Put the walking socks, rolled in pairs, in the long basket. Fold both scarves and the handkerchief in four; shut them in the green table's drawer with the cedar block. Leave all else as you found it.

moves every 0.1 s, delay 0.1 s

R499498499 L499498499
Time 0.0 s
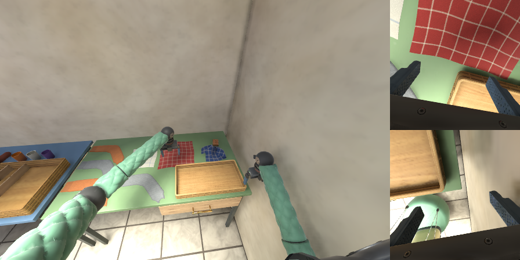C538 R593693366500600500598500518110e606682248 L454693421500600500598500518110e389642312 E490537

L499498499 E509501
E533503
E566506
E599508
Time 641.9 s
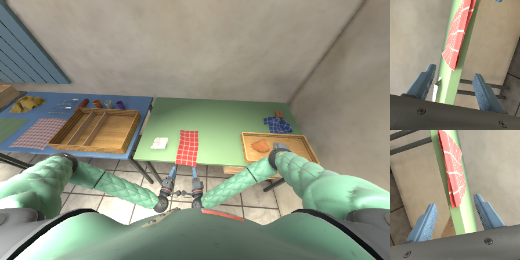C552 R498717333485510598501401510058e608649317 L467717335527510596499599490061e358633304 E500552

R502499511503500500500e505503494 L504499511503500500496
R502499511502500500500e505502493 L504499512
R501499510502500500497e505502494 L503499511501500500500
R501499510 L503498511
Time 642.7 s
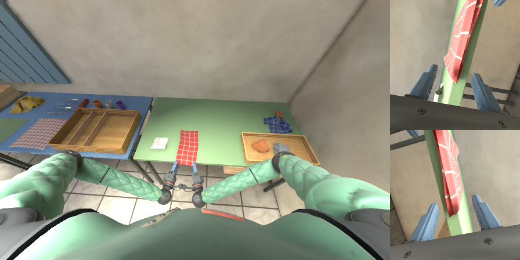C552 R499718343485506599500400506055e611649315 L469718346527506596500600494057e360633307 E500552

R499498503500500500491 L502498504500500500489
R500496501 L501496502
R501494500500500500481 L501494500500500500490
R501494499 L501494499
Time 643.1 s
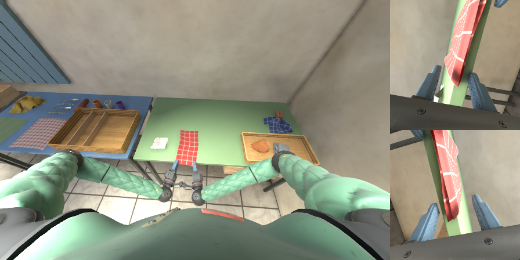C552 R498717344485505599500400505039e611649315 L469717348527505596500600494037e360633307 E500552

R500495499500500501490 L501495499501500500490
L501496499
R501497499501500500490 L501497499500500500490
R501499499 L500499499
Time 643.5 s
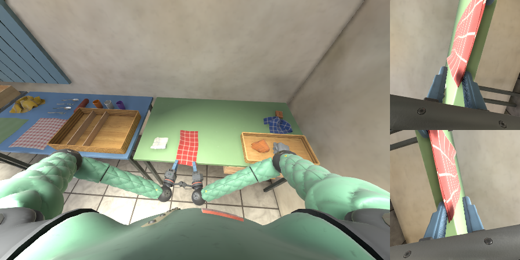C552 R498715345485505599500400505017e611648315 L469715347527505596500600495017e359632307 E500552

R501501499500500500484 L500501499500500500484
R501502499 L501502499
R501502499 L501502500
R501502499e497499503 L501502499
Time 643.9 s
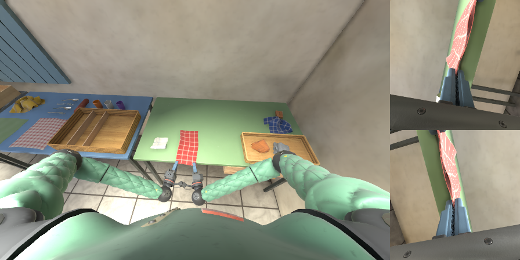C552 R498716345485505599500400505002e611649315 L469716347527505596500600495002e360633307 E500552

hold
R500500500 L501502499
hold
hold
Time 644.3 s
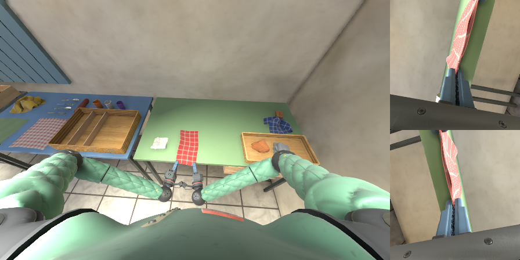C552 R498717345485505599500400505002e610649316 L469716348526504596500600496002e360633307 E500552

hold
hold
R501496499498500500500 L501500499496500501500
R501493500496500500500 L501498500494500501500
R501491501494500501500 L501496500492500501500e495490506
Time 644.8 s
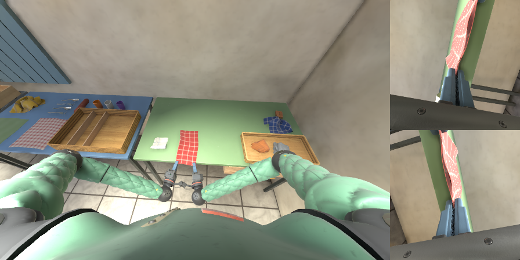C552 R498716345485508599500400508002e611648316 L469716348526508596499600492002e359632307 E500552

R501490501493500501500 L501493501491500501500e494487507
R501491501490500501500 L502491502490500501500e492485506
R501491503488499501500 L501491503489500501500e491484506
R502492504488499501500 L501492505488500500500
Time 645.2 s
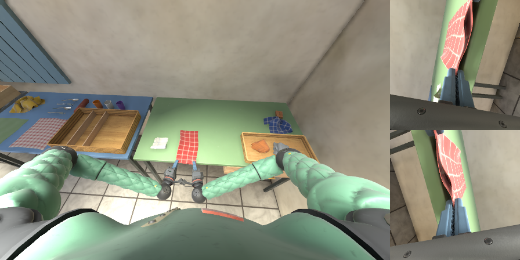C552 R498713346485522596501402522002e616644317 L470714348526523594498597477002e356626309 E500552

R501493505488500501500 L501492505487500501500
R501493505488500500500 L501492506488500501500
R501491506488500501500e508486509 L501492506488500501500
R501491507488500501500e508485510 L501491506488500501500
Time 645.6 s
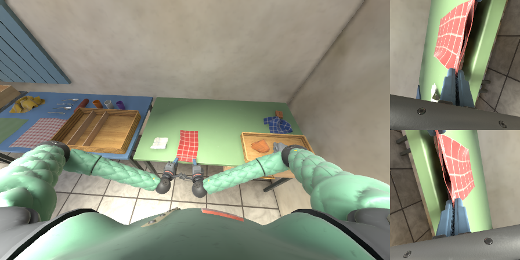C552 R498710348484538591502408539002e620639319 L470711351526540588497591460002e352620311 E500552

R501491507488500501500e508485509 L501490507487500501500
R502490508488500501500e509484509 L501490508487500501500
R502489508488500501500 L502489508488500501500
R501489508487500501500 L502489508488500501500e498478515
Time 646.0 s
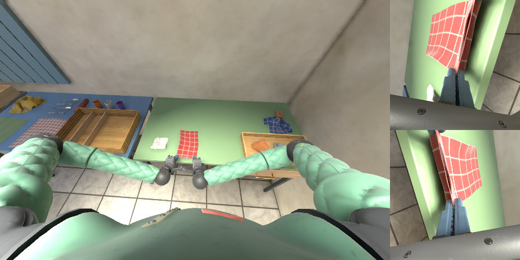C552 R499706352484554583503417555002e624633322 L470707355525556579496582443002e349611315 E500552

R502490509487500500500 L502489509488500501500e499477516
R502490509488500500500 L501489509487500500500e499476515
R501489509488500501500 L501489508487500501500e500476515
R501489508487500501500 L501489508488500501500e502476516
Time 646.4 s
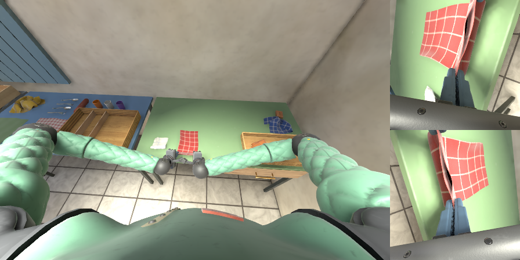C552 R499702356483568571504428569002e627626326 L470703358524569568496571429002e348601320 E500552

R501488509487500501500 L502489508488500501500
R502489509488500501500 L502489509487500501500
R502489509488500501500 L501489509487500501500
R501490508488500501500 L501489509488500501500
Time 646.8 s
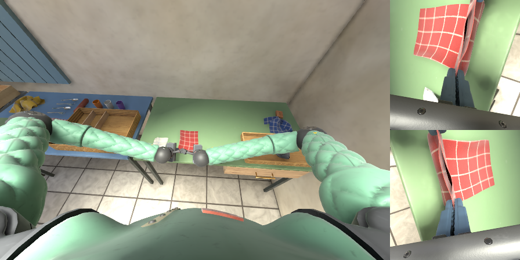C552 R499698360482580558505442581002e630619330 L470699363524581554495557418002e349591326 E500552

R501489510488500501500e501479513 L502489509488500501500
R501490509487500501500 L502489509488500501500
R502489510487500501500 L501489510487500501500
R502489510487500500500 L501489510487500501500e513468521
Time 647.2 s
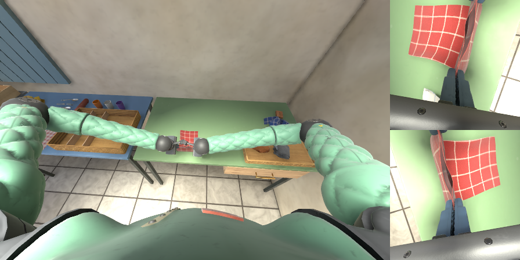C552 R499694364482588544506456590002e630613333 L471695366523588541495543410002e350583331 E500552

R501491509489500500500 L502490509489500501500e514471520
R501494506493500501500 L501493505493500501500
R501497501 L501497501
hold
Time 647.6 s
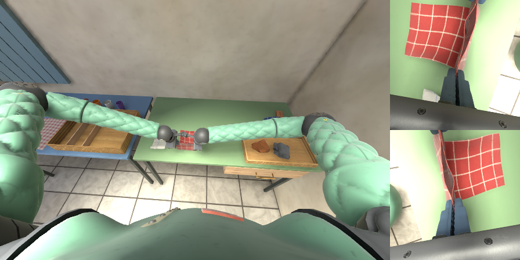C553 R499691367481593532506469595002e631606336 L471692369522593528494530405002e354572337 E500552

hold
hold
hold
L500500499
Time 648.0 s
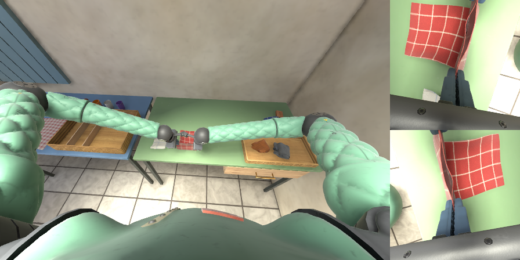C553 R500691367481593532506468595002e631607336 L471692370522593529494530405002e354572337 E500552

L500500499
hold
hold
R500495503495500500500 L501493503495500500500
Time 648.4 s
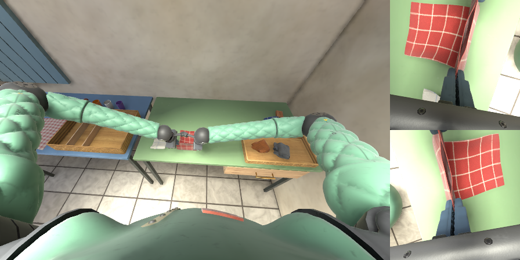C553 R499691367481593532506468595002e631607336 L470692369522593529494530405002e354572337 E500552

R500491508490500500500 L501488508491500500500
R501489512488499500500 L502486512488500500500e510482511
R502491512487499500500 L502489512488500500500e508493507
R502491512488500501500 L502491512488500500500e511494509
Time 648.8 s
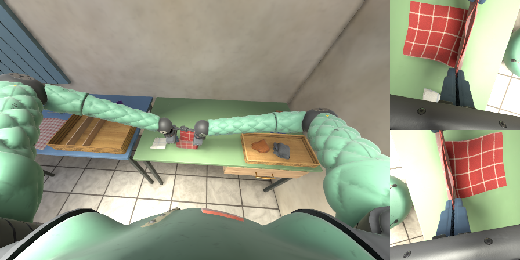C553 R500688372481597516505484599002e629601340 L471688374522597514494515401002e356566340 E500552

R501492511488500501500 L501493511488500501500
R501494512488500501500 L502494513488500501500
R501497513488500501500 L502497513488500501500
R502502514489500501500 L502501513489500501500
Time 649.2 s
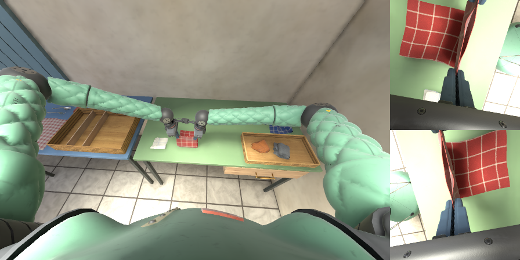C553 R500686377479598499505502600002e628598342 L471687380521598496494497400002e361563344 E500552

R502504515490500501500 L501504514490500501500
R502506515490500501500 L501506515490500501500
R501507515490500500500 L502506515490500500500e520515511
R501507514490500500500 L501507514490500500500
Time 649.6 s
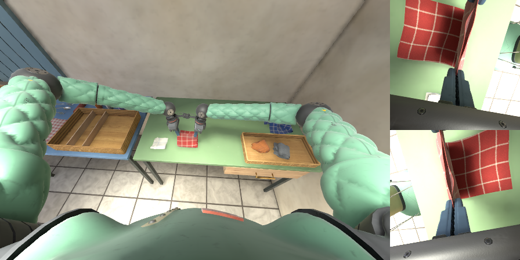C553 R500689384478596483505518598002e623600344 L471689387520596481494482402002e367566347 E500552

R501508514490500501500e481507507 L501508513490500501500
R502508513491500501500 L501508513491500501500
R502508513492500500500 L502508512492500501500
R502510512492500500500 L501509512492500501500
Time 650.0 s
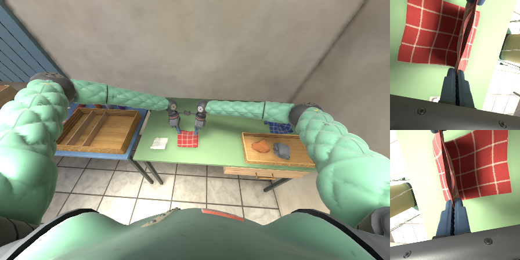C553 R501694390478593470505532595002e617602346 L472694393519593467495468405002e374572350 E500552

R501510512492500500500 L502510512492500500500
R501511512492500500500 L501511511492500500500
R501512511492500501500 L501512511492500501500
R502512511492500501500 L501511511492500501500e532522510
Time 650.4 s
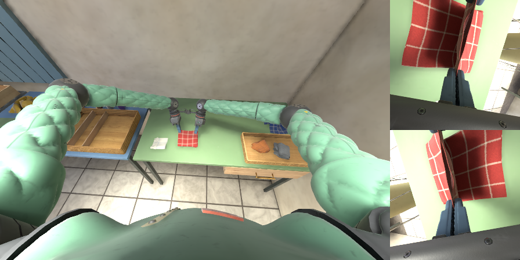C553 R501699396477588458505544590002e610607347 L472699398519588456495456410002e381580352 E500552

R501511511492500500500 L501511511492500501500
R501511511492500500500 L501511511492500501500
R501511511492500500500 L502512511492500501500
R502511510493500500500 L501511510493500501500
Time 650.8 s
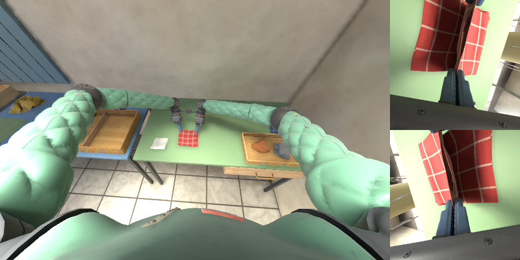C553 R501705401476582448504555584002e600611348 L473705403518582445495445417002e392588354 E500552

R501509508494500500500 L501509508494500500500
R501507506495501500500 L501507505495500500500
R500504504497500500500 L500504504497500501500
R500501501 L500501502498500501500
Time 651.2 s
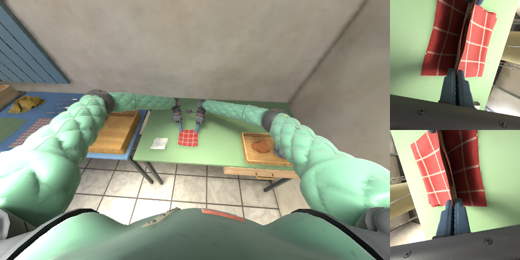C553 R501708404476577441504561579002e593614348 L473708406518577439495439421002e399593355 E500552

R500499499500500500500
L500499498500500500500
hold
R501499500
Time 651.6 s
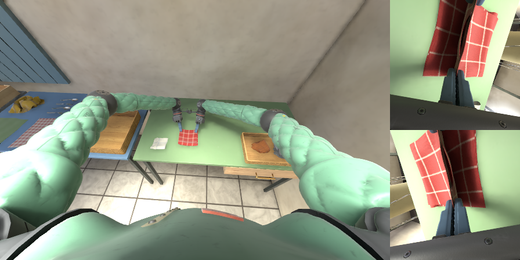C553 R501708404476577441504561579002e592614349 L473709407518577439495438421002e400594355 E500552

R501501501498500500500 L501501501499500500500
R501503502497500501500 L501503504498500500500
R501505503497500501500 L501504505497500501500
R501505503497500500500 L501504505497500501500
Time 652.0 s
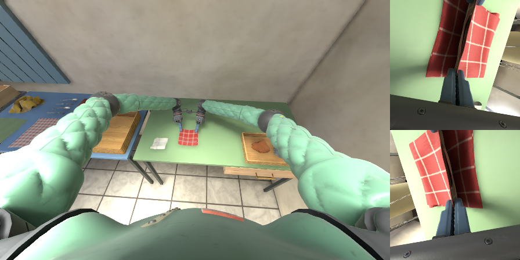C553 R502710406475575439504564577002e589616349 L473710408518575436496436423002e404596355 E500552

R500504502497500500500 L501504504498501500500
R501503502497500500500 L500504503498501500500
R501504503498500500500 L500504504497500501500
R500504502498500500500 L500503504
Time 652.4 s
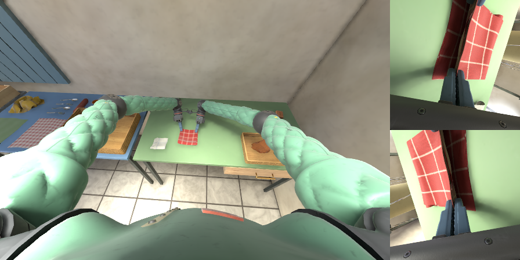C553 R502713407475572435504567574002e583617349 L473713411517572433496433426002e410600355 E500552

L501501501499500500500
hold
hold
L500498499
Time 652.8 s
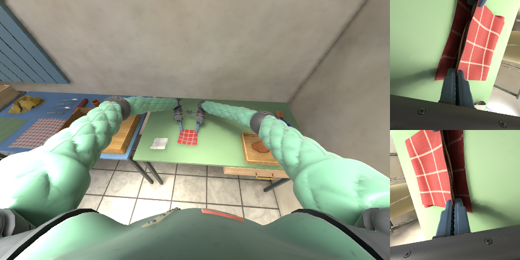C553 R502713408475571435504568573002e582618349 L473713411517572432495432427002e412602355 E500552

R501498499500500500510 L500498499500500500510
R501498497500500500507 L500498497500500500507e517506501
R500497495500500500514e487499503 L500497495501500501514
R500496495501500500500e489499503 L499495496
R501494498501500499514 L499494497501500500513
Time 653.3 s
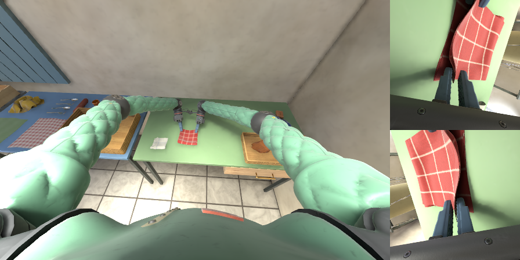C553 R501713407475571435504568573008e583616349 L473713410517572433496432426010e410599356 E500552

R501495498 L500495497
R500495500500500500504 L501495500500500500504
R501495505499500500500 L501495505498500501500
R502495510498500500500 L501495510497500501500
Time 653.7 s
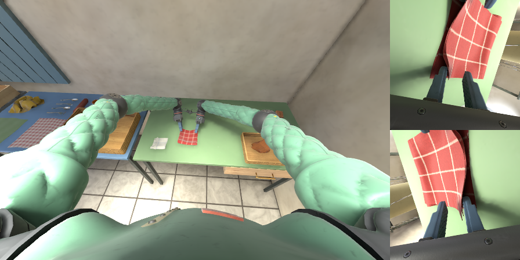C553 R502711407476572435504568573026e583616350 L473711411517572433496432426027e411599356 E500552

R501494512 L501494511
R501492511500500500503 L500492511500500500500
R501490509501500500500 L501490509502500500500
R501489508502500500500 L500489508502500500503
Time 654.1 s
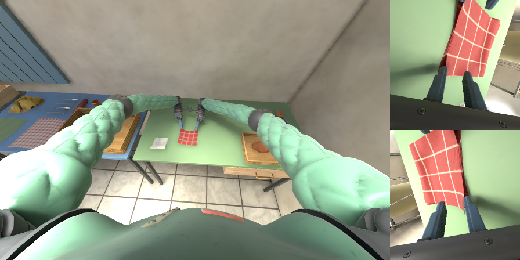C553 R502709412476571434504569572029e578614351 L473709416517571431496431428027e416599357 E500552

R501488507 L500487508502500500500
R501488507502500500500 L501488506
R501491504 L501491504501500500500
L500497500
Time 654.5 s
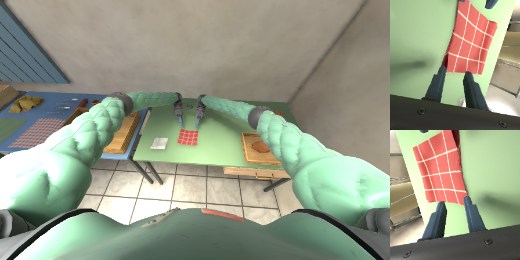C553 R502705416475572436504567574029e579612352 L474705420517572433496433426030e416597358 E500552

hold
hold
L500498498
hold
hold
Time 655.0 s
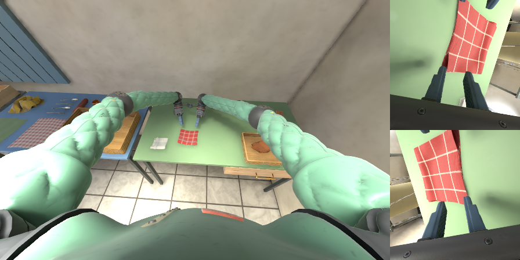C553 R502705416475573436504567574029e579612352 L473705420517573433496433426030e416597358 E500552

R505495499501502498500 L498496498501498502500
R511492499502504496503 L496494498503496504503
R518487499504506495500e513491502 L493490497504494505500e497493503
R521484497505508493504e522488502 L492488497505492506504
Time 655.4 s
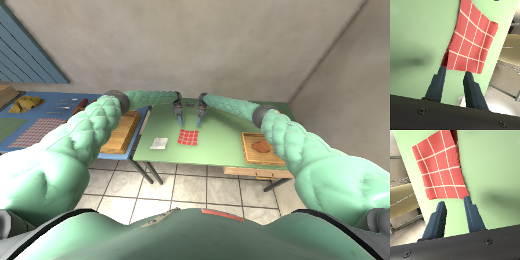C553 R505703416476575438510565575030e583611352 L472704420517575436501435424030e413595358 E500552

R527480498505510491500e528485500 L489487498506491508500
R529479498505510491500e528484499 L489486497506490509500
R532480498506511491500 L489486497506489509500
R532481498506511491504 L489487497506489509504
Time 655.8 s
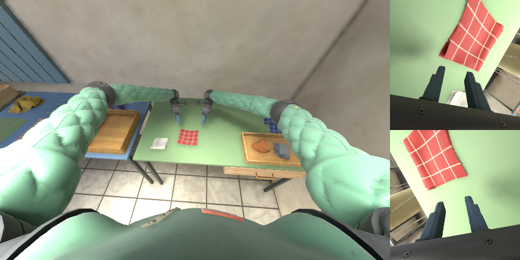C553 R518694416478583449531555577033e605601351 L467698419516583446522444420034e398583358 E500552

R534483497506511490500 L489488497506489509500
R534484498506511490500 L491488497506489509500
R535488498505511490500e521485495 L492489497506489509500
R535491497505510491503 L494491497506490509503
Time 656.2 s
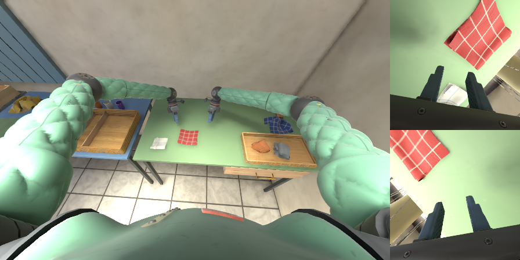C553 R532689415483590460551542575037e621593347 L463694418512589456542455421038e390574357 E500552

R537494498505510492500 L495492497506490508500e504488504
R537498497505509493500 L499493496505490507500
R538498497504508495500 L500493496504490505500
R537498496503507497500 L500494495503490503500
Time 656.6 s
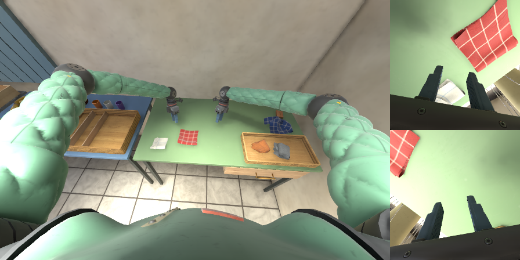C553 R549687415488594469565531569040e633588341 L462691417508593465558467426041e387566357 E500552

R537499496503507498500e516497490 L499495496503490502500
R537499496503507497503 L499495496504491503504
R540498497503507497500 L499494496504491503500
R540499496503507497500 L499494495503490503505
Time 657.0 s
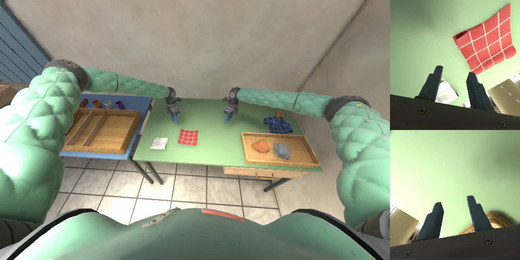C553 R563688414488596474572526564040e641586336 L462690416509595470568472432042e385564356 E500552

R541499496503507498500e515498488 L499495495503490502500
R541499496503507498500e514496489 L499495496504490502500
R543498496503507497500 L499494496504490503500e499503499
R541498495503507497500 L499495495503491503500
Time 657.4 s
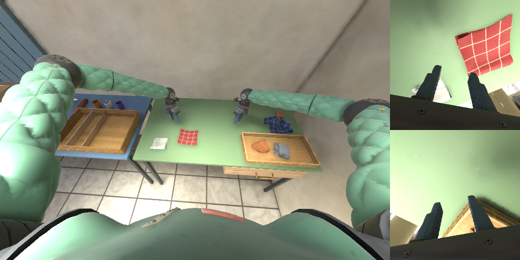C553 R583688413489597480580520556043e654582326 L462688415509597478580479443046e381559355 E500552

R542498496503507497500 L499496495503491502503e499509499
R544499496503507497503 L499496495503490502504e497513498
R544499496503507497500 L499496495503490503500e498509498
R545499495503507497500 L499496495503490503500e504503502
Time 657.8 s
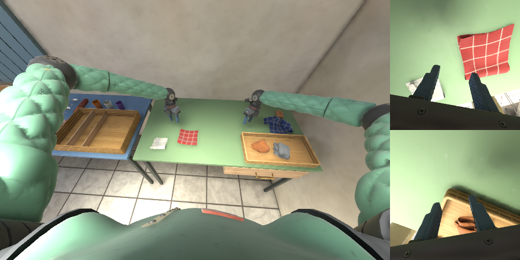C553 R600688412491598485586515549046e661580320 L461687413509598482587484453050e378559354 E500552

R545498496503507498500 L500495496504491503500
R547499496503507498500 L499497495504491503500
R547498496503507497500 L499496495503490502500
R548498495503507497500e507498490 L499496495503490502504e502506502
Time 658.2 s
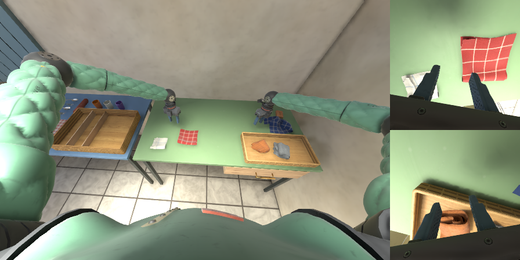C553 R622688410493599490591510539046e670578308 L461685412506599489594490467050e376556354 E500552

R549499495503507497500e507498490 L499498495504490503500e503507500
R550499495503507497503e506499491 L499498495504490503505
R549499496503507497500e505500492 L499497495503491502500e503509500
R550498496503507497500e504501493 L499497495503491502500e498515497
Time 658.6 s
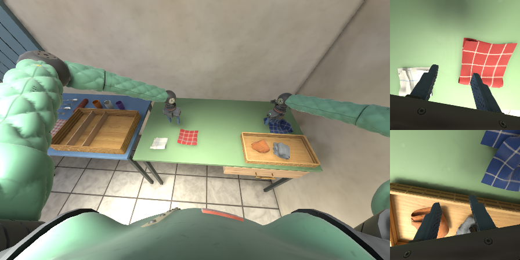C553 R643688409496600495595505530049e675575301 L461684410503600495598496481055e374556353 E500552

R548498495503506497500e503502494 L499499494503491503500e501513499
R542498495503505498500e502502496 L499499495503492503500
R533499496502504498500 L500498496502494501500
R525499497501504498500 L499499497502496501500
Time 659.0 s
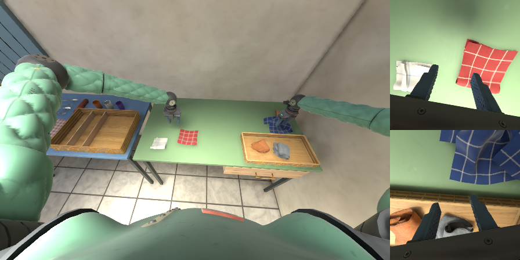C553 R662688408499600499598501522049e678574295 L461684409500600499600500492055e372557352 E500552

R511498499501502499500 L499498499501498501500
L499499499500499500500
hold
hold
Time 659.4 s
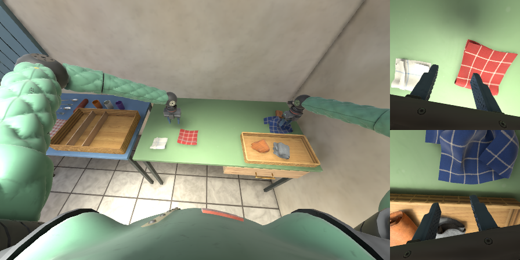C553 R665689408500600500598500520049e679574294 L461684408500600500600500495055e372557352 E500552

R499497498
hold
R498497498 L499498498
L498498498
R498497499
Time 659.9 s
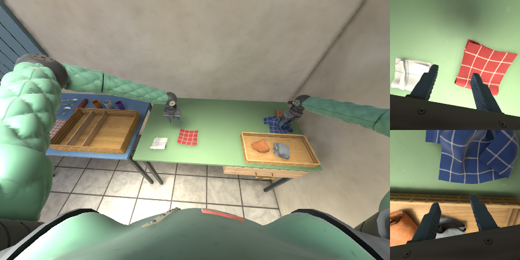C553 R665688407500600500598500521049e679574294 L461684408500600500600500495055e372557352 E500552

hold
hold
hold
B500498500
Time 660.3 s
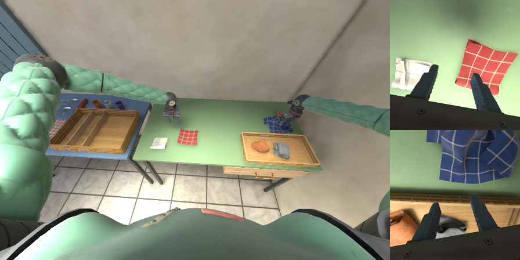C553 R665688407500600500598500521049e679574294 L461684408500600500600500495055e372557352 E500552

L499498499 B502490500
B505479501
B507469501
B507462500
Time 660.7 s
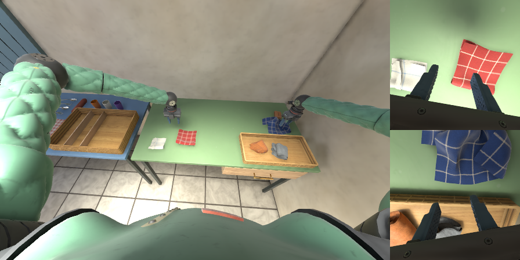C552 R667687408501600500598499520049e681574295 L463684409500600500600500495055e375557353 E500552

B508461500
B508464500
B506472500
B503483500
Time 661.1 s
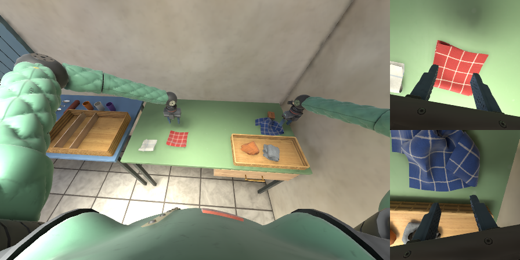C553 R663689407499600500598501520049e676574293 L460684408499600499600501495055e369557351 E500552

hold
hold
hold
hold
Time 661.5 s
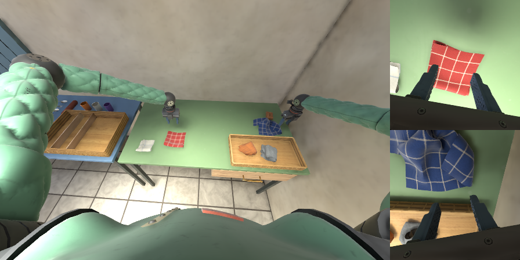C553 R664687407501600500598499521049e680573294 L460684408500600500600500495055e371557351 E500552

hold
hold
hold
hold
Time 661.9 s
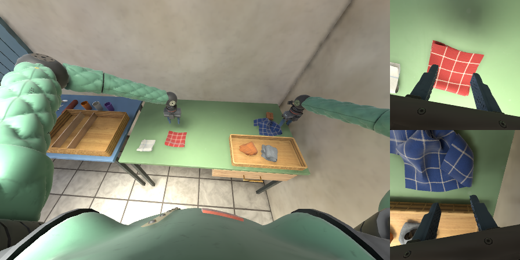C553 R665689408500600500598500520049e679574295 L462684409500600499600500495055e373557352 E500552

hold
R495497500 L497498498
R494501503500501500500
R492506507500502500500
